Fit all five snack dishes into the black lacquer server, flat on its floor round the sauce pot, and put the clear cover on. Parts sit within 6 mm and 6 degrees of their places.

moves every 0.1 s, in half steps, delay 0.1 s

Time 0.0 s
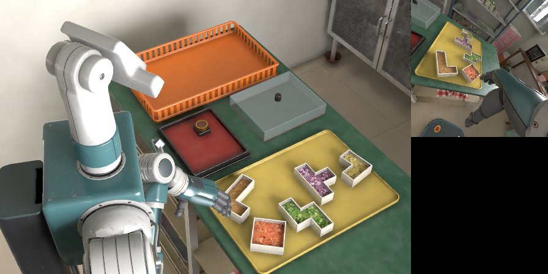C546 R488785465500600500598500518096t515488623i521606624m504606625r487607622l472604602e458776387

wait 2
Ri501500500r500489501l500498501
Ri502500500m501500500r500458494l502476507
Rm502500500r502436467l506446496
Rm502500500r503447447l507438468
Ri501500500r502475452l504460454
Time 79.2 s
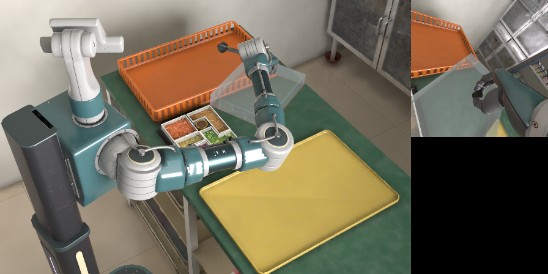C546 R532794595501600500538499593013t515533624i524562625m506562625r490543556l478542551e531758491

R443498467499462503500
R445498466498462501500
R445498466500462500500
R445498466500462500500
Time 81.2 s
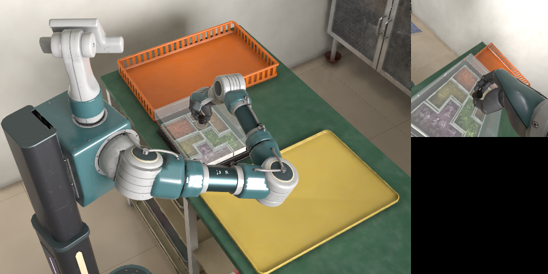C546 R488807568498600501436498577013t515533624i524562625m506562625r490543556l478542551e533771474

hold
hold
R498498501
hold
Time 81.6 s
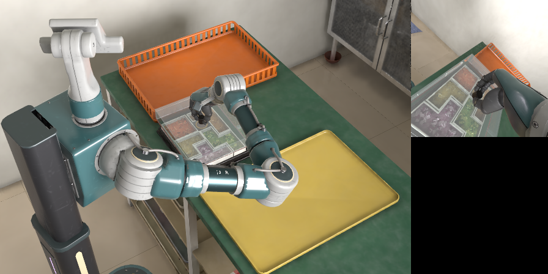C546 R488807568498600501436498577013t515533624i523562625m506562625r490543556l478542551e533771474

hold
R496498500
hold
R497500499
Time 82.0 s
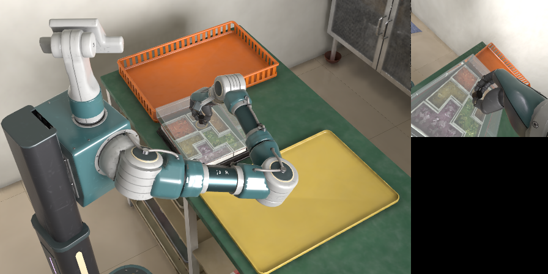C546 R488807568498600501436498577013t516533624i523562625m506562625r490543556l478542551e533771474

R497504499500498500500
R497506499t500514496m500493497
R496506500499498498500
R496506500499496498500
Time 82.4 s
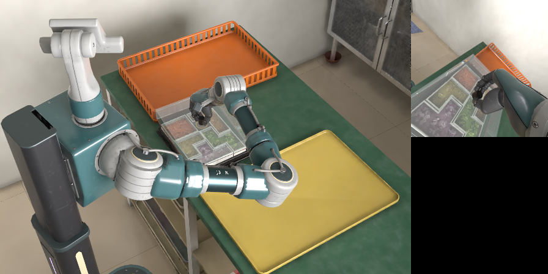C546 R488808568498600501436498577014t516533624i523562625m506562625r490543556l478542551e532771474

R497506499
R497508499502496499500
R497508499
R497508499
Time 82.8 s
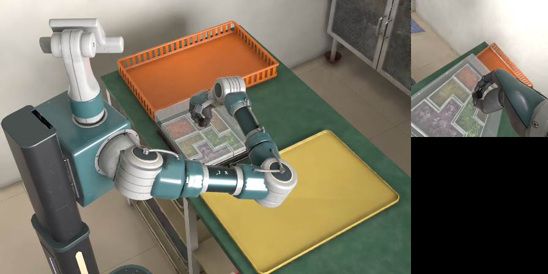C546 R487810568499600501434498575014t515533624i523562625m506562625r490543556l478542551e532772475

R497508499501500497500
R498506497
R496504493
R495504492
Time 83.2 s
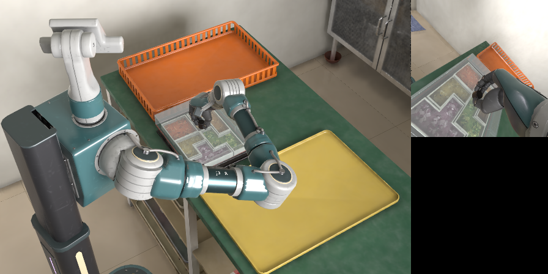C546 R487812567500600502433499574014t515533624i523562625m506562625r490543556l478542551e532773474

R495506492
R495506496
R498506501
R499502506
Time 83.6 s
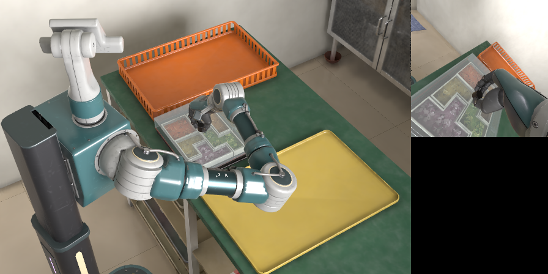C546 R487814566500600502433499574014t515533624i523562625m506562625r490543556l478542551e532774473

R500500507t499514495i499494498
R498498508
R499500506
R499504503498500501500
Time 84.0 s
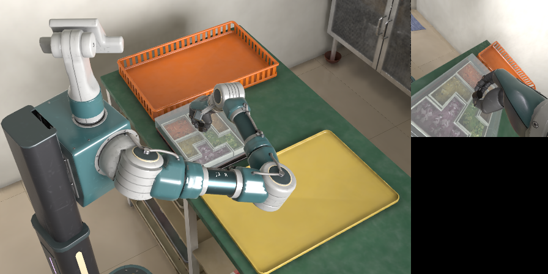C546 R487815567500600502433499574014t515533624i523562625m506562625r490543556l478542551e531774474

R498508501
R497498499500500500500
hold
hold
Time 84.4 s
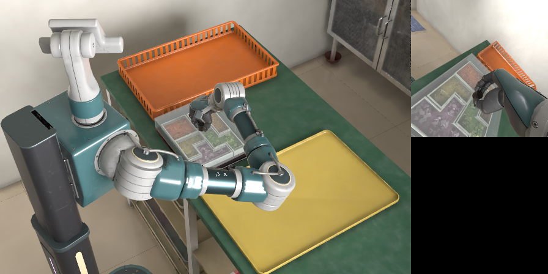C546 R487815568499600501433499574013t514533624i523562625m506562625r490543556l478542551e531774474

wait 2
R497498499
hold
R497496499
R498496501500502500500
R498496501500504500500
R498498501500504500500
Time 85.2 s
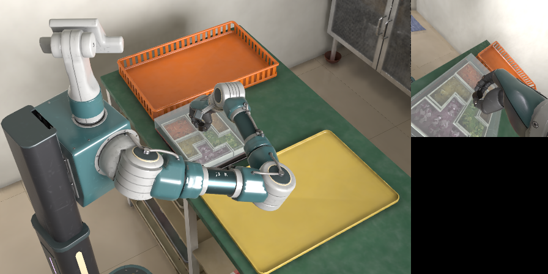C546 R487815568499600501434499575013t514533624i523562625m506562625r490543556l478542551e531774474

R498500501
R497504499t502513496
R497506499
R497498499
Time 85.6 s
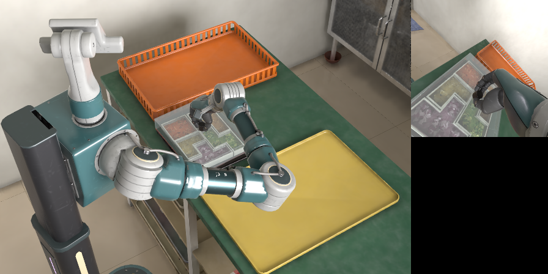C546 R488815568499600501435498576013t514533624i523562625m506562625r490543556l478542551e531774474

hold
hold
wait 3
R497496499499502498500
R497492499
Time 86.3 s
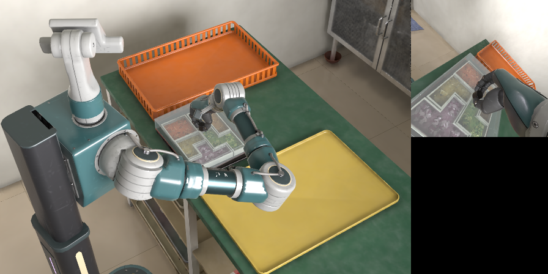C546 R488815568499600501435499576014t514533624i523562625m506562625r490543556l478542551e531774474

R498492501500502500500
R498494501500504500500
R498496501500506500500
hold
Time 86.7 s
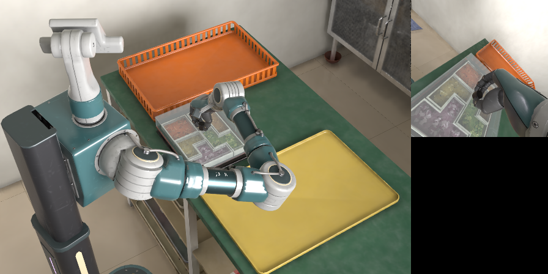C546 R488814568499600501437499577014t514533624i523562625m506562625r490543556l478542551e531774474

R496496500502504499500
hold
hold
hold
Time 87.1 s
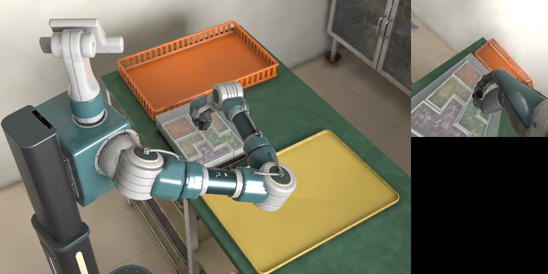C546 R488814568500600501439499579014t514533624i523562625m506562625r490543556l478542551e531774473

hold
R497498499498498501500
R498500501
R498500501
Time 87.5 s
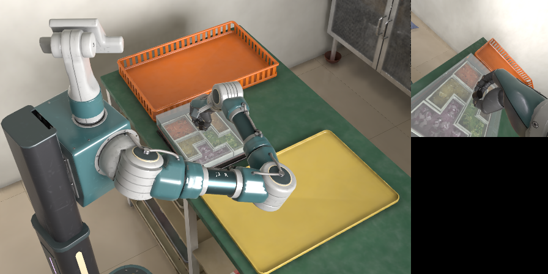C546 R488814568499600501438499579014t514533624i523562625m506562625r490543556l478542551e531774474

R497500499499498498500
R497502499
R497502499
R497504499
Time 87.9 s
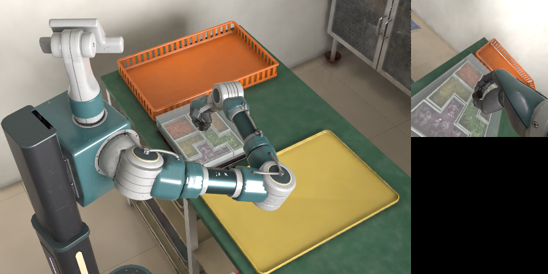C546 R488815568500600500438500578014t514533624i523562625m506562625r490543556l478542551e531774474

R498504501
R498508501
R497508499
R497508499
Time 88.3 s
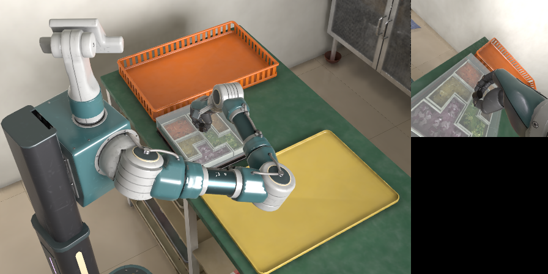C546 R488816568500600500438500578014t514533624i523562625m506562625r490543556l478542551e531775474

R497508499
R497510499
R498508501
hold
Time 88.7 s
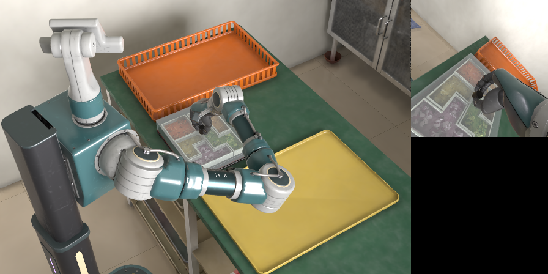C546 R488819568500600500438500578014t514533624i523562625m506562625r490543556l478542551e531776474

R497498499
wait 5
Rt501511497i499496499m500493497
R497500499t501504499i500498500m500497499
Rt500499500i500501500m500501500
Rt500499500i500501500
Rt500498500i500502500m500502500
Rt500498500i500502500m500502500
Rt500494500i500506500m500505500r500500501l500500501
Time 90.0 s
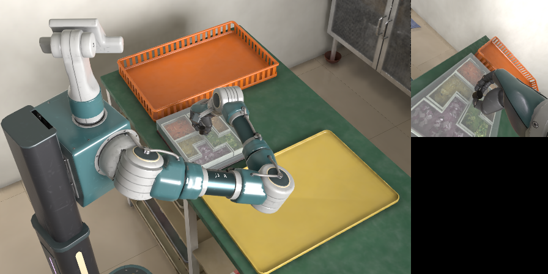C546 R488819568500600500438500578018t514531624i523564625m506564625r490543556l478542551e530776474

Rt500493500i500506500m500506500r500498504l500498504
Rr500499504l500499503
Rt501497500r500498507l501498505
R498494501t501496500i500503500m500503500l500500503
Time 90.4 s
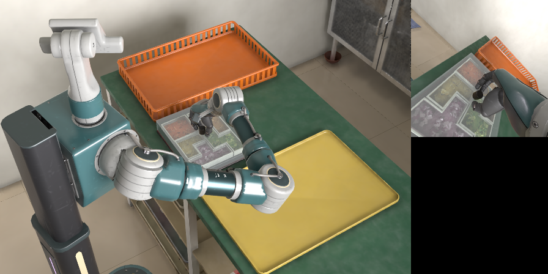C546 R488819568500600500438500578031t514524624i523570625m506570625r490541559l478541554e530776474

R498480501t501491500i500508500m501508500r500500504l500500503
R497462499t500486500i500514500m501513500r500500502l500500502
R495442496r500500502
R492428484m500507500
